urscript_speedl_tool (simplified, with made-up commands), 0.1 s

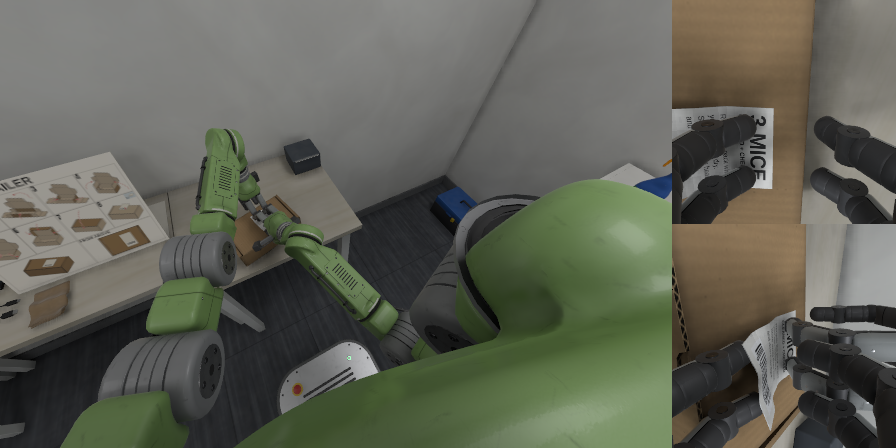R -216 602 420, -57 53 63, -36 -85 39, 26, tips 18 -26 146, 18 16 145, -18 17 145, -18 -20 146. L -271 621 480, 1 100 0, -68 1 74, 35, tips 19 26 146, 18 -25 146, -18 -26 146, -18 26 146. Base. Camera 1480, 0 83 56, 100 0 0

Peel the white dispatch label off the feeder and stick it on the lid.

right: speedl(in_tool([0.003, 0.009, -0.007, 0.00, 0.00, 0.00]), a=5)
right: rq_move(194)
right: set_thumb([0.000, -0.015, 0.008])
right: set_index([0.000, 0.013, 0.006])
right: set_middle([0.000, 0.000, 0.000])
right: set_ring([0.000, 0.000, 0.000])
left: speedl(in_tool([0.000, 0.000, 0.000, 0.00, 0.00, 0.00]), a=5)
left: rq_move(171)
left: set_thumb([0.000, 0.000, 0.000])
left: set_index([0.000, 0.000, 0.000])
left: set_middle([0.000, 0.000, 0.000])
left: set_ring([0.000, 0.000, 0.000])
set_base([0.000, 0.000, 0.00])
